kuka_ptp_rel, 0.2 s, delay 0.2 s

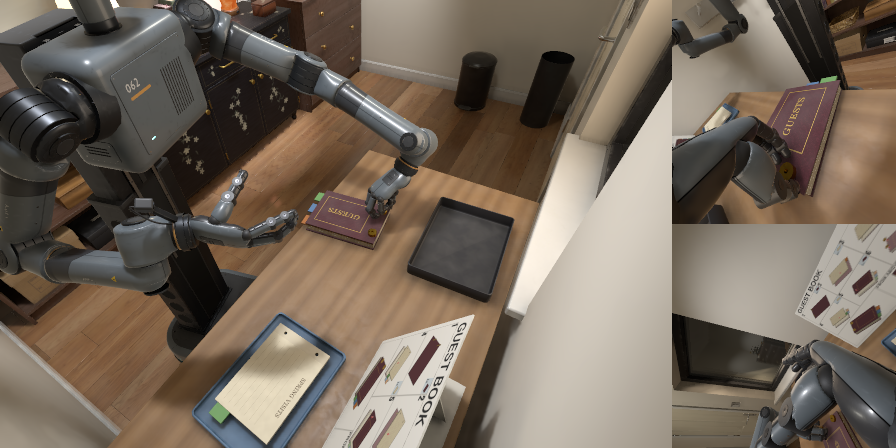R joints -33 22 8 134 -89 33 -127, 429 -170 364, 41 89 21, 87 -31 -38, 96, tips 17 -13 122, 29 106 123, 6 107 125, -18 107 121. L joints 56 29 -55 49 98 -90 -113, 579 166 47, 3 0 -100, 70 71 2, 33, tips 17 -22 124, 26 -71 125, 6 -71 124, -13 -40 66. Torso joints 742. Camera 712 -590 812, -24 64 -73, 95 29 -5

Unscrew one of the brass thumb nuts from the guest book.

R: PTP_REL {A1 0.09, A2 0.06, A3 -0.09, A4 0.02, A5 -0.24, A6 -0.08, A7 0.22}
L: PTP_REL {A1 0.01, A2 0.01, A3 0.05, A4 -0.16, A5 0.01, A6 -0.07, A7 -0.16}
L: GRIP(8.2)
L: SET_thumb({thumb_x 1.0, thumb_y -12.8, thumb_z -4.9})
L: SET_index({index_x -0.5, index_y 2.7, index_z -2.7})
L: SET_middle({middle_x 0.0, middle_y 3.4, middle_z -3.1})
L: SET_ring({ring_x 0.2, ring_y 0.0, ring_z -2.1})
